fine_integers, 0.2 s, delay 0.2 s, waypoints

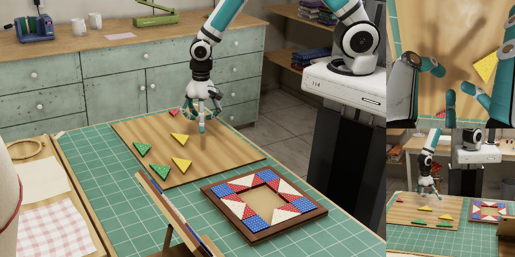R 386 -352 70, 0 1 -100, 49 -87 -1, 36, tips 0 -26 133, 112 -37 130, 15 21 133, -15 21 133, -112 -37 130. Base. Camera 1314 585 727, -61 -64 -47, -73 69 1
38626,-35154,7004,-30291,-7997,-53,3600,0,-2611,13270,11231,-3693,12959,1512,2091,13304,-1518,2122,13293,-11232,-3656,12952,0,0,0

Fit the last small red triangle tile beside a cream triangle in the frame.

36129,-47587,6894,-30316,-8284,-38,3563,0,-2604,13270,11218,-3622,13011,1520,2100,13298,-1540,2059,13288,-11250,-3654,12936,70,-9,1
